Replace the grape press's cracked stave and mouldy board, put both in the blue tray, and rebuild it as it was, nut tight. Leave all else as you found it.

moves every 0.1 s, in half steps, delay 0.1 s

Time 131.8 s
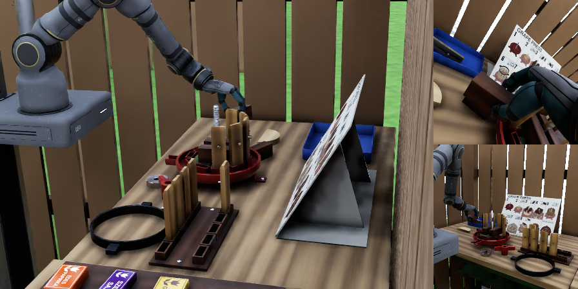C521 R508643678535593493572468438026t512519604i520558605m505558605e432550660

R502608504500518502500
R502586502500514500500
R500560500500508500500
R500542498
R500524498
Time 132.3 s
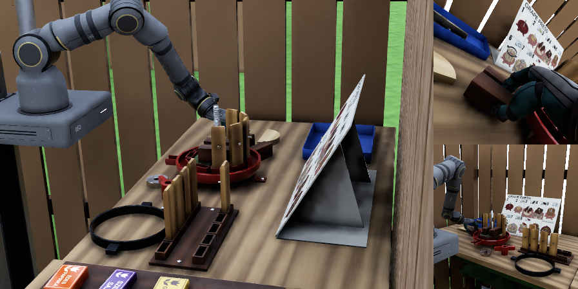C521 R509661678534594490565469431026t512519604i520558605m505558605e439565664

hold
hold
hold
Rt504531489i498485496m499486495
Rt501511498i499495499m500495499
Rt500499500i500501500m500501500
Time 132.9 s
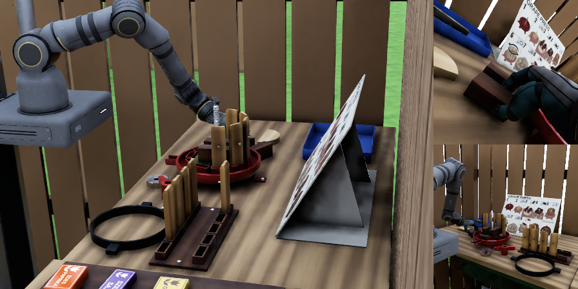C521 R509662678534594490565469431027t512519604i520558605m505558605e439566664

Rt500499500i500501500
Rt500499500i500502500m500502500
Rt500499500i500502500m500502500
Rt500495499i500506500m500505500
Rt501495500i500507500m500507500
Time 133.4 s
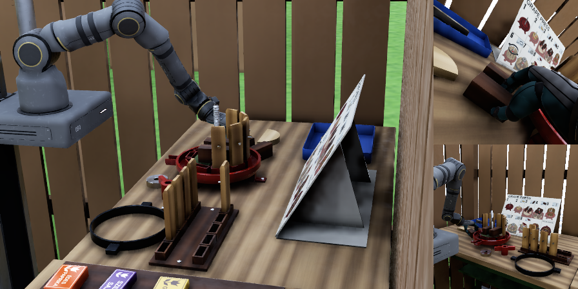C521 R509662678534594490565469431033t512515605i520562605m505561605e439566664

Rt501497500i500505500m500505500
Ri500501500m500502500
hold
Rt500501500
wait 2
R500498500
R500476500
R498452500502504500500
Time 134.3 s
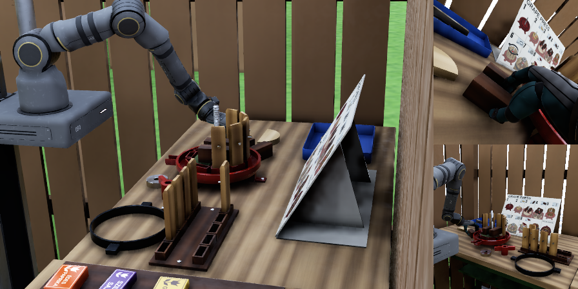C521 R509662678534594490565469431041t512512604i520566605m506567605e439565664

R494432502508512499500
R486430505514520499500
R476450502520530499500
R463478492524534498500
R452494477524538496500
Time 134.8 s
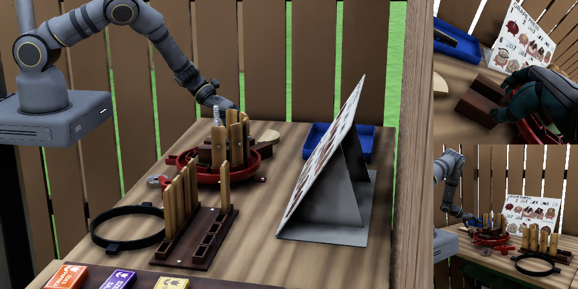C521 R506649679534594494555475420041t512512604i520566605m506567605e435556662

R445494460524538494500e482476465
R442482440524540494500
R441468426524540494500
R442454412522540493500
R445442404522538493500
